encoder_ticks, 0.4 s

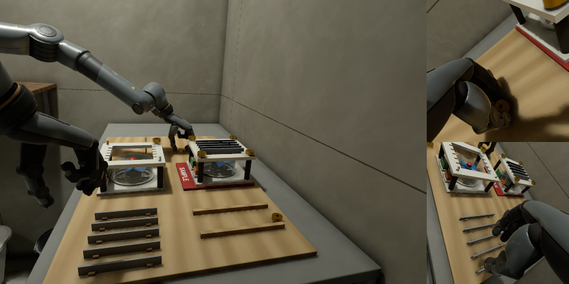R joints 26 75 -26 130 71 -61 14, 519 -193 969, 0 0 -100, 76 65 0, 38, tips 16 20 123, 26 74 124, 6 74 125, -13 40 67. L joints 82 50 -110 61 87 -26 41, 771 313 854, 0 0 -100, -100 0 0, 29, tips 17 -24 124, 26 -69 125, 6 -70 124, -13 -40 67. Torso joints 636. Base. Camera 634 -574 1171, 27 91 -31, 96 -26 7
2342,2902,1747,3528,2858,1358,2212,38,16,20,123,26,74,124,6,74,125,-13,40,67,2985,2616,792,2742,3034,1755,2517,29,17,-24,124,26,-69,125,6,-70,124,-13,-40,67,636,0,0,2048

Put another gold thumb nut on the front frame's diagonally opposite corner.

2343,2901,1746,3526,2858,1357,2211,38,16,20,123,26,74,124,6,74,125,-13,40,67,2974,2605,795,2727,3033,1761,2515,4,17,-33,123,24,-61,125,6,-63,124,-13,-40,67,635,0,0,2048
